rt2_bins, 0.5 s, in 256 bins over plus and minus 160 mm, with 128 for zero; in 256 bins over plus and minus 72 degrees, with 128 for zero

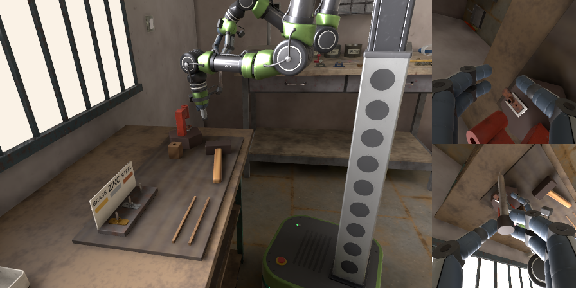R 468 42 1125, 14 37 -92, -92 40 2, 13, tips 0 -15 145, 12 15 146, -12 15 146. L 495 158 923, 34 -54 -77, -56 54 -63, 30, tips 0 24 145, 12 -23 147, -12 -23 147. Base. Camera -143 1094 1300, 48 -77 -42, -86 -51 -6

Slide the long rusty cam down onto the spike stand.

0 128 127 127 128 128 128 255 128 128 128 128 128 128 128 128 128 159 113 115 147 147 189 195 128 128 128 128 128 128 128 128 128 128 128 128
